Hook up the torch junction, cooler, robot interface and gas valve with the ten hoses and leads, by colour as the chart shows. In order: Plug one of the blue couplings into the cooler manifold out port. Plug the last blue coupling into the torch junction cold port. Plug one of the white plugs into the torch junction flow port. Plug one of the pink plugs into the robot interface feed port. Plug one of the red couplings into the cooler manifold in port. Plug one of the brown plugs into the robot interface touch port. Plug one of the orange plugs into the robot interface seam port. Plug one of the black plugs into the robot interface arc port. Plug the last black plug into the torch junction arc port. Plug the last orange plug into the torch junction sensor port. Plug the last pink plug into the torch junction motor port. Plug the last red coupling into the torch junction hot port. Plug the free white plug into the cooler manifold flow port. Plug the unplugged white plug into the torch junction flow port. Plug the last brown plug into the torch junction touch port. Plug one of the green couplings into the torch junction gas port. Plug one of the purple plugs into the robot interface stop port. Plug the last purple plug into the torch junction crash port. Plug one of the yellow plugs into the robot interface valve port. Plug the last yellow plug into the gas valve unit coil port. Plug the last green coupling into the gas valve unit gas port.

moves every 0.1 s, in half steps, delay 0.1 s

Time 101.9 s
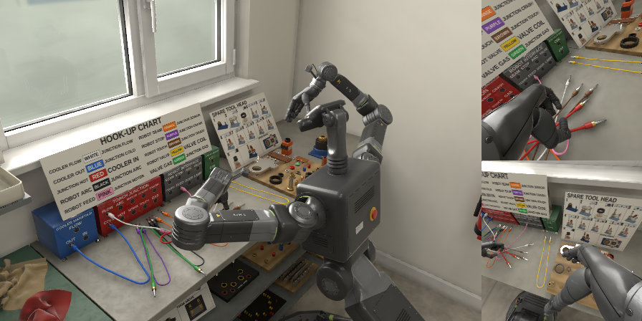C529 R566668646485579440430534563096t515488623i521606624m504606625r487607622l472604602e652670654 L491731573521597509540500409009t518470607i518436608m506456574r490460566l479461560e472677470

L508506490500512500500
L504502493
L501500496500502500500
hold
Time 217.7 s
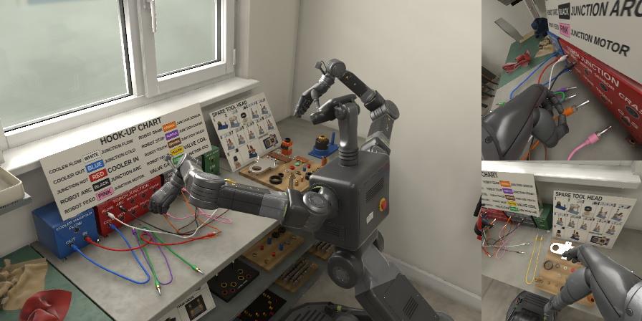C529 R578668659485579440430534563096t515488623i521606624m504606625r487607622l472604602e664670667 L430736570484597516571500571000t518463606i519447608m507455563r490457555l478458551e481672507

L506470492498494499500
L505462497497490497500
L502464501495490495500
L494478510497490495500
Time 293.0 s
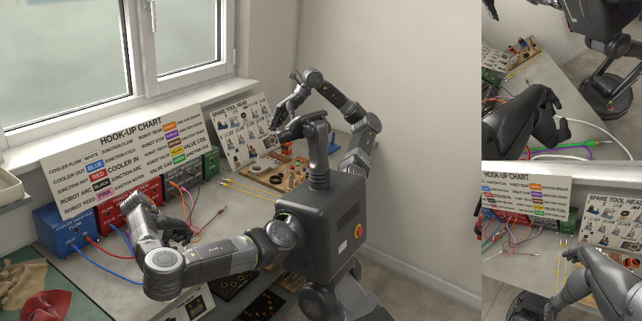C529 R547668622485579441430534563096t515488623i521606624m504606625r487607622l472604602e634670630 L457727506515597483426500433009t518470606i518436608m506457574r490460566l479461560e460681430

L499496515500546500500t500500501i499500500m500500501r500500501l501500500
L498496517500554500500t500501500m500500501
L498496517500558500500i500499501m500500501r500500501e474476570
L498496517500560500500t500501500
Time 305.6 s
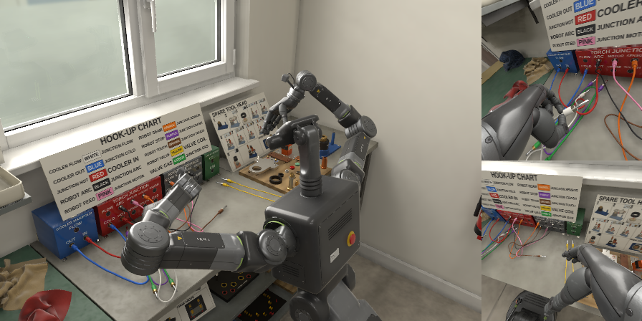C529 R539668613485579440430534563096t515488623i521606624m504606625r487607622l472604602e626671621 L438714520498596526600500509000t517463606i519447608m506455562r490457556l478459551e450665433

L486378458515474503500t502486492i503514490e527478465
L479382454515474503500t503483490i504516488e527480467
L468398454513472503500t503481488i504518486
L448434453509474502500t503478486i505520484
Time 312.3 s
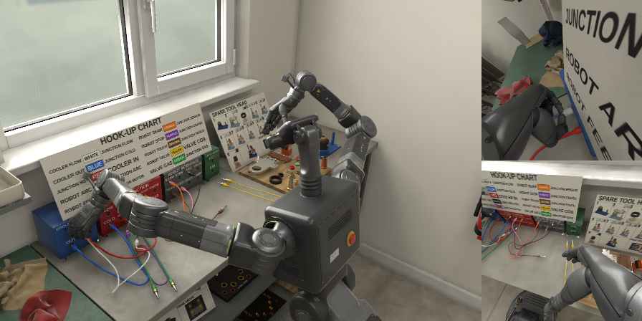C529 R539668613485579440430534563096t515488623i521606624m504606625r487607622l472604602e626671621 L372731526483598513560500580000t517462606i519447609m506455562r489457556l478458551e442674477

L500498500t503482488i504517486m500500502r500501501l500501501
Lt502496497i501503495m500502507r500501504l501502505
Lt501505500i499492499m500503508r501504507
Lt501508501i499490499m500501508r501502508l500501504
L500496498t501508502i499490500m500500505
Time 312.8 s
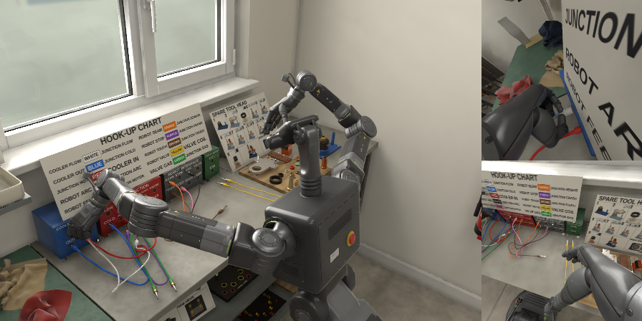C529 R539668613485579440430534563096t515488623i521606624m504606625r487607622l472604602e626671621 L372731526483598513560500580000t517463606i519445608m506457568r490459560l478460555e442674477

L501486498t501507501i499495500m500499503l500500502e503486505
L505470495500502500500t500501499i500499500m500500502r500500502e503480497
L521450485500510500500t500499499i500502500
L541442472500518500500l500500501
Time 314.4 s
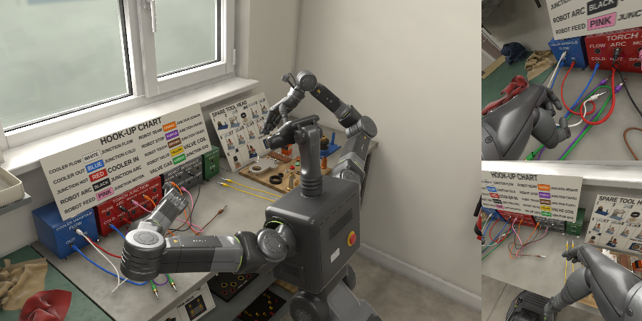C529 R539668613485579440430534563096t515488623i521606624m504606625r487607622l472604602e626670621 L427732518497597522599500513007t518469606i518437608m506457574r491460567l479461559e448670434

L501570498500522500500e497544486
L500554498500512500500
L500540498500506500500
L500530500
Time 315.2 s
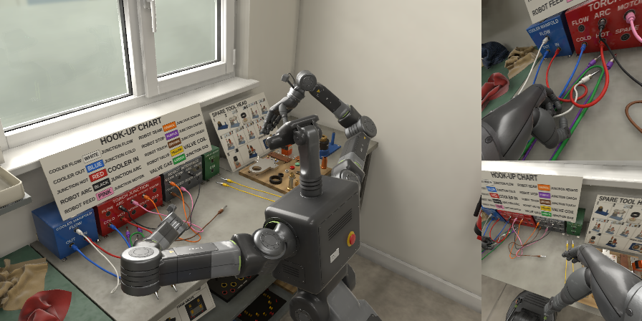C529 R539668613485579440430534563096t515488623i521606624m504606625r487607622l472604602e626671621 L428749518500598522600500499007t518469606i518437608m506457574r491460567l479461559e447680431

hold
hold
hold
L502498500
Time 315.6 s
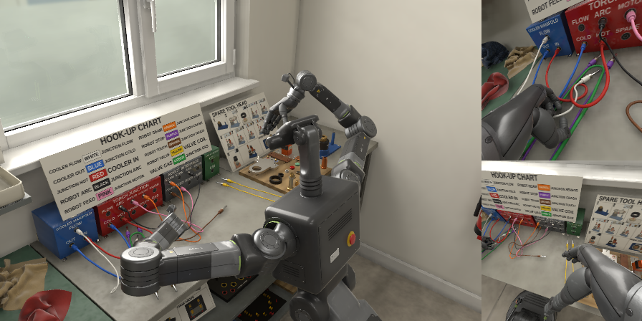C529 R539668613485579440430534563096t515488623i521606624m504606625r487607622l472604602e626671621 L427750518500598522600500500007t518469606i518437608m506457574r491460567l479461559e447680431

hold
hold
Lt500496500i501504500
Li501505500
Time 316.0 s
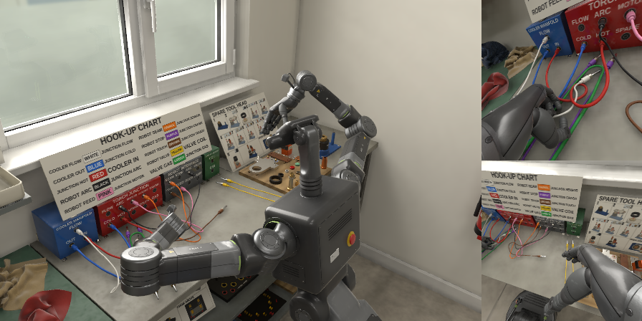C529 R539668613485579440430534563096t515488623i521606624m504606625r487607622l472604602e626671621 L428750518500598522600500500007t518469606i518437608m506457574r491460567l479461559e446680431

hold
Lt500498500i500505500
Lt500498500i500505500
Li500505500
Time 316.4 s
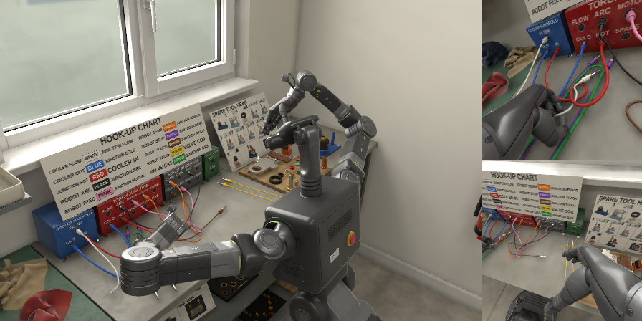C529 R539668613485579440430534563096t515488623i521606624m504606625r487607622l472604602e626671621 L428750518500598522600500500000t518465606i519443608m506457574r491460567l479461559e446680431

Lt500498500i501505500
Lt500497500i501505499
Lt500496500i501505499
Lt500495499i501505498
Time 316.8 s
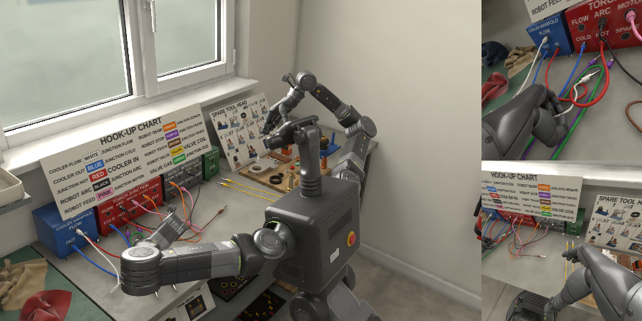C529 R539668613485579440430534563096t515488623i521606624m504606625r487607622l472604602e626671621 L428750518500598522600500500000t518463607i519448609m506457574r491460567l479461559e446680431

Lt499497498i500503498
Lt501486492i502513491m500500498r500500498l500500498
Lt503477484i505521483m500500497r500500497
Lt504474479i506524478m500500497l500500497
L501498498t503475480i505522480m500500497r500500497
Lt503476482i505521481m500500497r500500497l501499498
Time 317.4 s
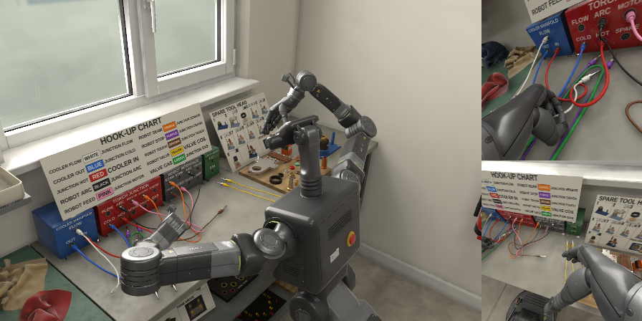C529 R539668613485579440430534563096t515488623i521606624m504606625r487607622l472604602e626671621 L428750518500598522600500500000t519459605i520451606m507457571r491460564l479461557e446680431

Lm500500497l501499498
Lm500500497r499500497l501499498
Lt503476481i506522480m500500497l500500498
Lm500500497r500500497l500500498
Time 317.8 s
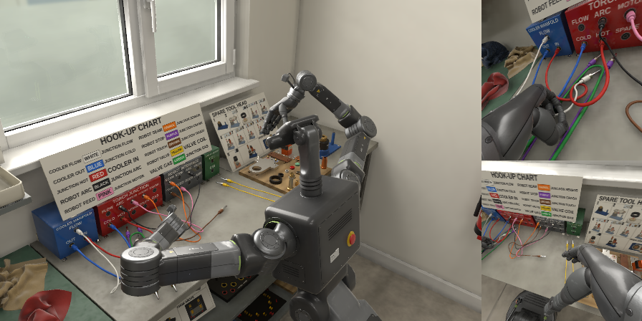C529 R539668613485579440430534563096t515488623i521606624m504606625r487607622l472604602e626671621 L428750518500598522600500500000t519459606i520451607m507457568r491460561l479460555e446680431

L501496498m500500497r500499497l500500498
L502494493500502500500m500499498
L503492485502504500500m500499498l500499498e510514475
L504488474502506500500m500499499r500499499e517522459
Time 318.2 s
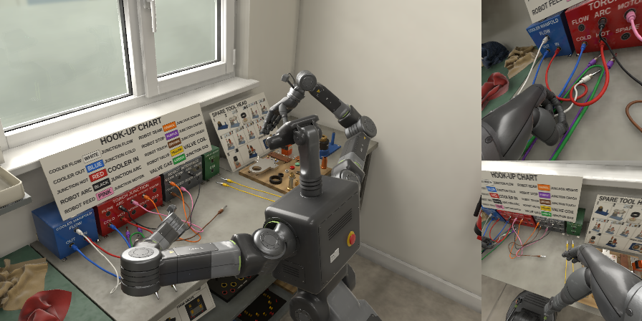C529 R539668613485579440430534563096t515488623i521606624m504606625r487607622l472604602e626671621 L428750518500598522600500500000t519459606i520451607m507457564r490460558l479460553e447680431

L504486464500508500500m500499499
L505488460500512500500r500499499
L502488456500512500500r499499499l500499500
L503494454500512500500
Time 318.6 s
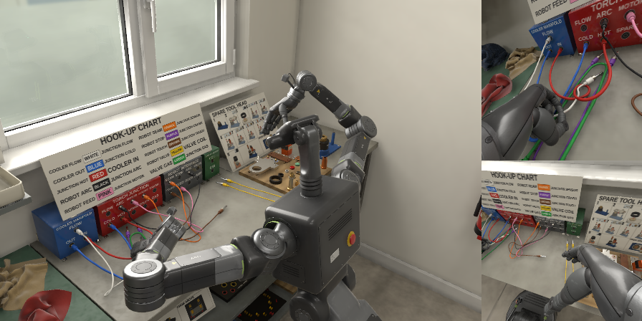C529 R539668613485579440430534563096t515488623i521606624m504606625r487607622l472604602e626671621 L428747512502597522600500494000t519459606i520451607m507455563r490459557l479459551e451684422

L501494452500512502500r499498499
L501496452500512500500
L500496451500512500500
L500496451500512500500
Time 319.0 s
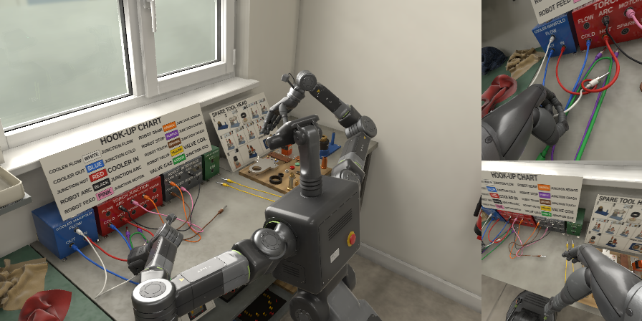C529 R539668613485579440430534563096t515488623i521606624m504606625r487607622l472604602e626671621 L428747503503597522599500486000t519459606i520451607m507455563r489457556l478458551e459688410

L501496452500512500500
L502496456500512500500
L501496461500510500500
L499496471500508500500
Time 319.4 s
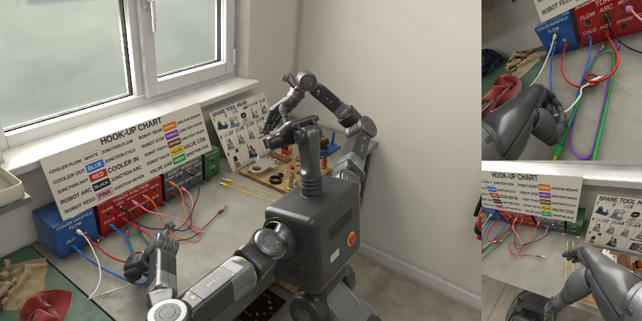C529 R539668613485579440430534563096t515488623i521606624m504606625r487607622l472604602e626671621 L429746494505597522597500478000t519459606i520451607m507455563r489457556l478458551e468694400

L500498482
L500498492500502500500
hold
hold
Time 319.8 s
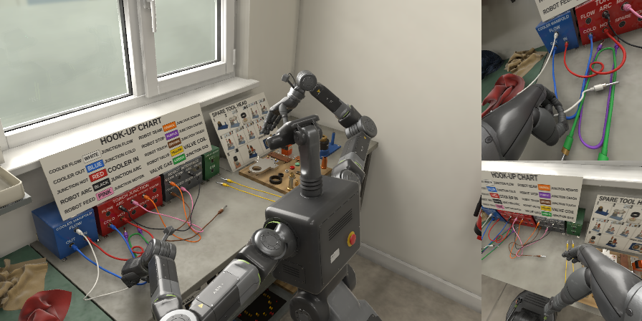C529 R539668613485579441430534563096t515488623i521606624m504606625r487607622l472604602e626671621 L429746490506597522597500474000t519459606i520451607m507455563r489457556l478458551e473697397

hold
hold
hold
L500486502502502500500
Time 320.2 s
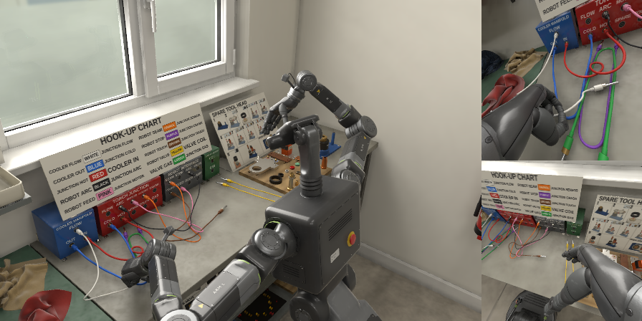C529 R539668613485579441430534563096t515488623i521606624m504606625r487607622l472604602e626671621 L429746490506597522597500474000t519459606i520451607m507455563r489457556l478458551e473697397

L501468504504506499500
L502442508506512499500
L502422510508516498500
L503406512509518496500e497504505
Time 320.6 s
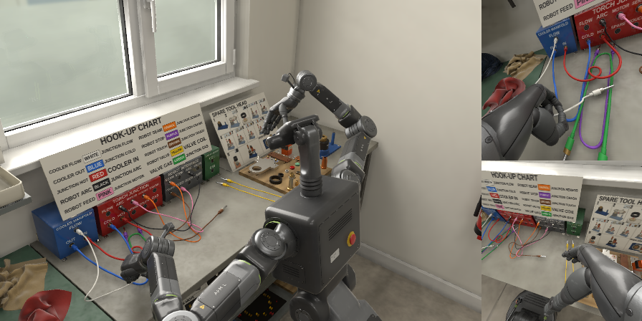C529 R539668613485579441430534563096t515488623i521606624m504606625r487607622l472604602e626671621 L429740491507597523595500470000t519459606i520451607m507455563r489457556l478458551e474697396

L503400514509518496500e488500509
L507402519509520496500
L510412524507520496500
L523432536505516497500
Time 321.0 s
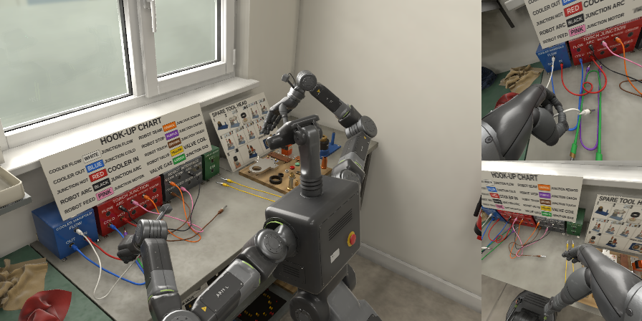C529 R539668613485579441430534563096t515488623i521606624m504606625r487607622l472604602e626671621 L429724493512595528592500460000t519459606i520451607m507455563r489457556l478458551e472696397

L536456549503514497500
L550478562504512499500
L558492570502512500500
L560500572500512500500
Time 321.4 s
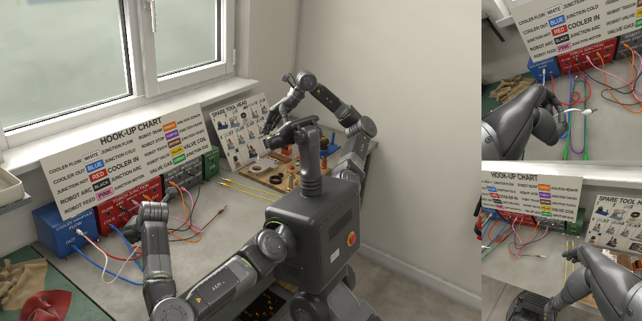C529 R539668613485579441430534563096t515488623i521606624m504606625r487607622l472604602e626671621 L436712502517594529586500449000t519459606i520451607m507455563r489457556l478458551e466691402

L555506567500512500500
L543518549499508502500
L527534526497506503500
L509550502493502504500
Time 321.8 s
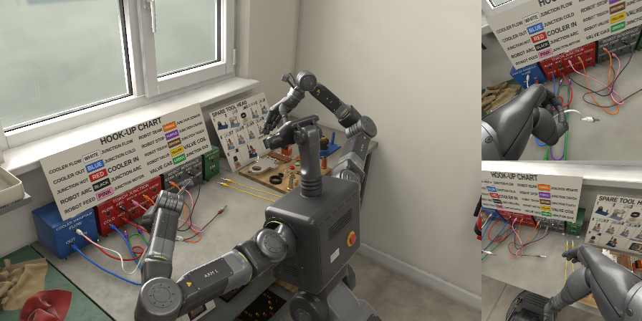C529 R539668613485579441430534563096t515488623i521606624m504606625r487607622l472604602e626671621 L446714515519594527582500443000t519459606i520451607m507455563r489457556l478458551e459685410

L494560485493500504500
L488562474495500505500
L484558469495500505500
L479552466
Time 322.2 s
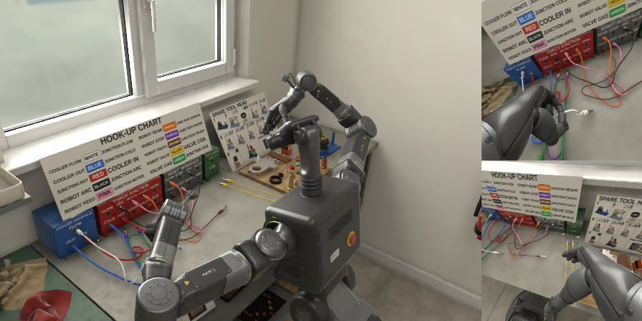C529 R539668613485579440430534563096t515488623i521606624m504606625r487607622l472604602e626671621 L446725514516596523582500442000t519459606i520451607m507455563r489457556l478458551e460687409

L477550464497500503500
L477550464497500503500
L479550464
L479548466497500503500
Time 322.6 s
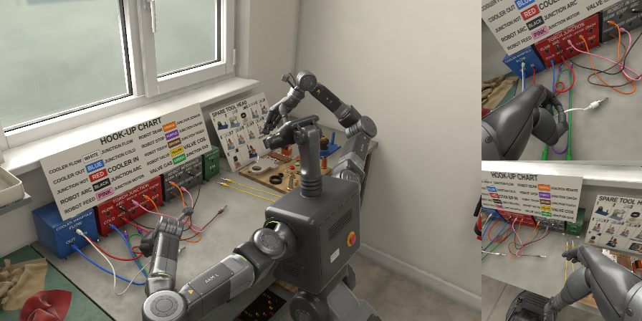C529 R539668613485579441430534563096t515488623i521606624m504606625r487607622l472604602e626671621 L443734508515597521582500442000t519459606i520451607m507455563r489457556l478458551e464691404

L480544468
L484534475
L489522482
L496510491
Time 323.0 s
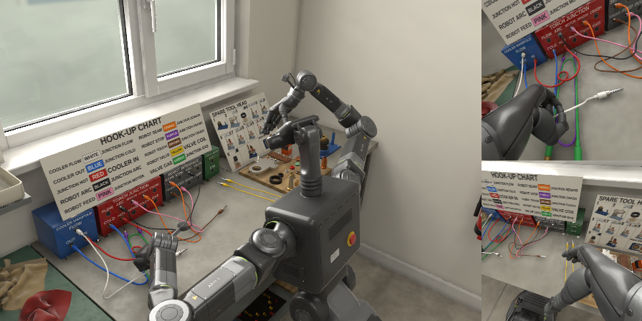C529 R539668613485579441430534563096t515488623i521606624m504606625r487607622l472604602e626671621 L438744501513597519582500442000t519459606i520451607m507455563r489457556l478458551e469693400

L499504496498500500500
hold
hold
hold
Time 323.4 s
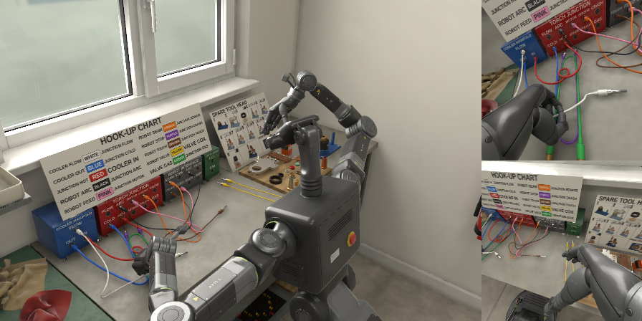C529 R539668613485579441430534563096t515488623i521606624m504606625r487607622l472604602e626671621 L437746500513597518582500442000t519459606i520451607m507455563r489457556l478458551e469694400

hold
Lt502481485i504517485m500500502r500501501l501501501
Lt500494496i501502496m500501505r501502505l501503503
L500498500t499508501i499488500m500501507r500501506l501502507
Lt498512501i498485501m499501509r500502508l500501504
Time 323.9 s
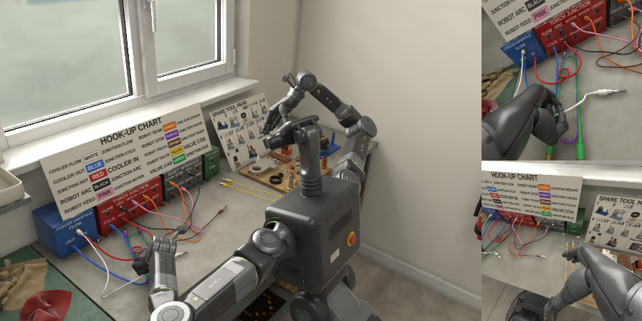C529 R539668613485579441430534563096t515488623i521606624m504606625r487607622l472604602e626671621 L437746500513597518582500442000t519459605i520449606m507456566r490458559l479460553e469694400

Lt498515502i497485502m499501507l500501503
Lt499509501i498492501l500500502
Lt500502500i500498500r500500502
Li500502500l500500502
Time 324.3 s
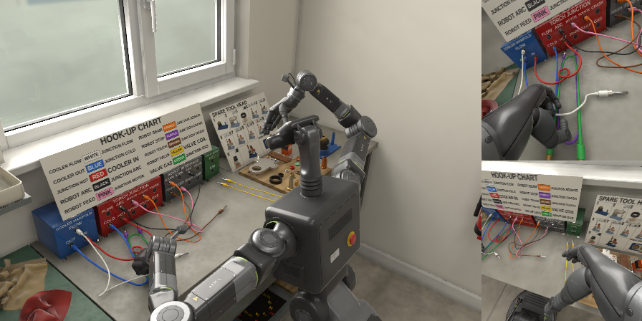C529 R539668613485579441430534563096t515488623i521606624m504606625r487607622l472604602e626671621 L437746500513597518582500442012t517473607i517433608m506457574r490460565l478461558e469693400

hold
Lt500499500
hold
hold
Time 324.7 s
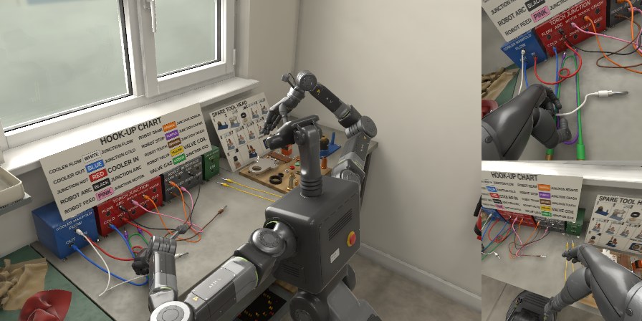C529 R539668613485579441430534563096t515488623i521606624m504606625r487607622l472604602e626671621 L437746500513597518582500442010t518471607i517435608m506457574r490460566l478461559e469693400

L502488500
L502476501
L507458511
L514446525
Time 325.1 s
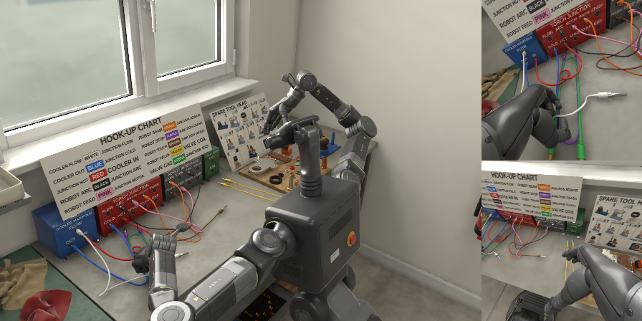C529 R539668613485579441430534563096t515488623i521606624m504606625r487607622l472604602e626671621 L438743500513597518582500442010t518471607i517435608m506457574r490460566l478461559e469693400

L527442545
L537446559
L534456556
L527468543
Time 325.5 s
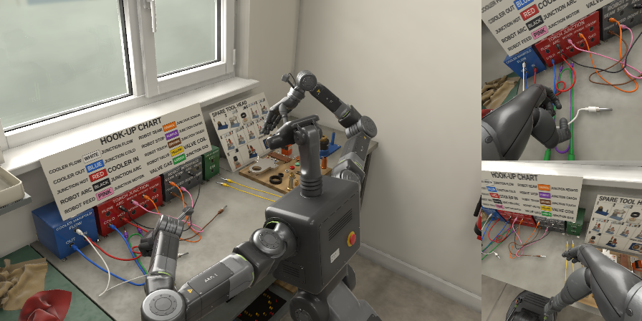C529 R539668613485579441430534563096t515488623i521606624m504606625r487607622l472604602e626671621 L443733509513597518582500442010t517471607i517435608m506457574r490460566l478461559e463690405

L516482523
L509490510
hold
hold
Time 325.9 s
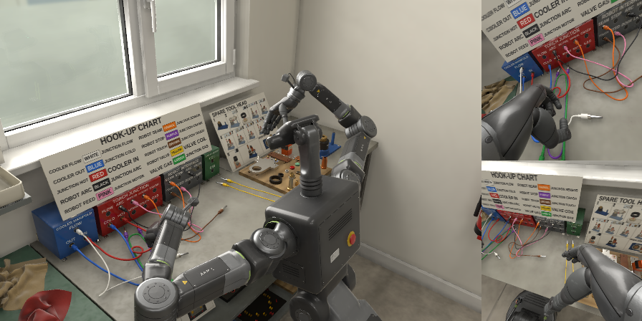C529 R539668613485579440430534563096t515488623i521606624m504606625r487607622l472604602e626671621 L446730514513597518582500442010t517471607i517435608m506457574r490460566l478461559e458687411

hold
L498500500500506500500
L497502503500512500500t500497498i501504498m500499499r500500499
L493504506500520500500t500499500i500501500m500499500r500500499
L492506510502530500500t500497499i500504499l501500500
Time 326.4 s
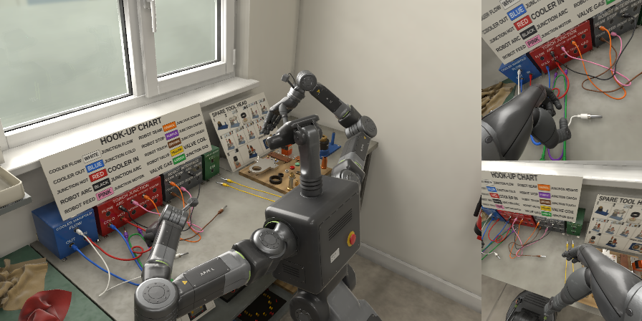C529 R539668613485579440430534563096t515488623i521606624m504606625r487607622l472604602e626671621 L445730514514597517578500438008t518470606i518437607m506457573r490460566l478461559e458687411

L489508513502540500500t500501501i500499501r500500501
L487510513500546500500r500500501
L487508513500544502500m500500501
L489506513500538502500
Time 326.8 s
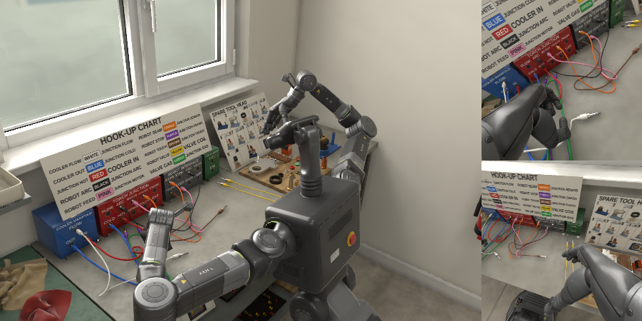C529 R539668613485579441430534563096t515488623i521606624m504606625r487607622l472604602e626671621 L443732516518597513559499419008t518470606i518436608m506456574r490460566l479461559e458688411

L492504508502526500500
L495502505502518500500
hold
L500500500500504500500
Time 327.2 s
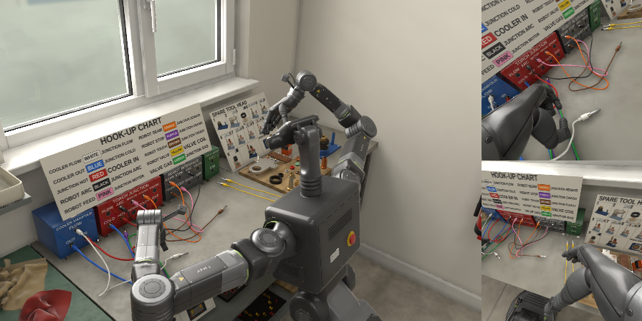C529 R539668613485579440430534563096t515488623i521606624m504606625r487607622l472604602e626671621 L442733518520597510545500410009t518470607i518436608m506456574r490460566l479461559e456688414

hold
hold
hold
L506508501
L513520503e498496500
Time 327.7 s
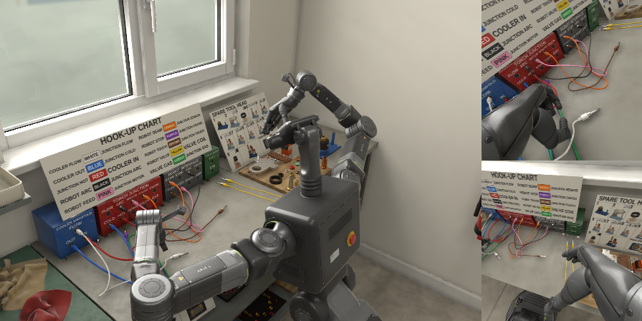C529 R539668613485579440430534563096t515488623i521606624m504606625r487607622l472604602e626671621 L441733518521597510544500410009t518470607i518436608m506456574r490460566l479461559e456688414

L520542506500498500500
L525554508500496502500
L525560508
L520552506500498500500
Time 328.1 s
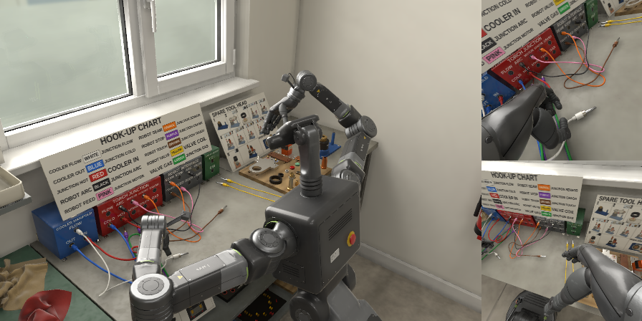C529 R539668613485579441430534563096t515488623i521606624m504606625r487607622l472604602e626671621 L445741519520597510545500411009t518470607i518436608m506456574r490460566l479461559e455688415

L511542502
L504534499
L502524500
L502516500
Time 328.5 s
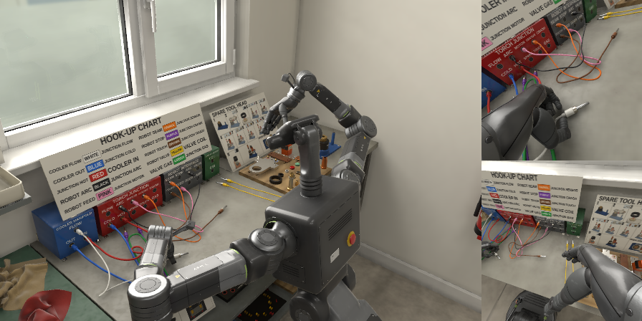C529 R539668613485579440430534563096t515488623i521606624m504606625r487607622l472604602e626671621 L447750520520597510546500411009t518470607i518436608m506456574r490460566l479461559e454690416

hold
L500500498
hold
hold
L500496498t500497500i500503500
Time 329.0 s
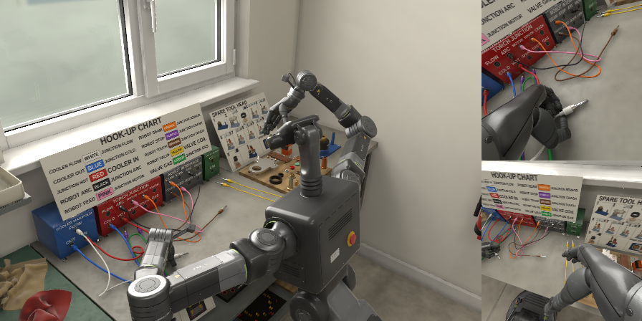C529 R539668613485579440430534563096t515488623i521606624m504606625r487607622l472604602e626671621 L447752520520597510546500411009t518470606i518436608m506456574r490460566l479461559e454690416

L500494498t500495500i500505500
Li500505500
L502496500i501505500
L502496500i501505500
Lt500499500i501505500
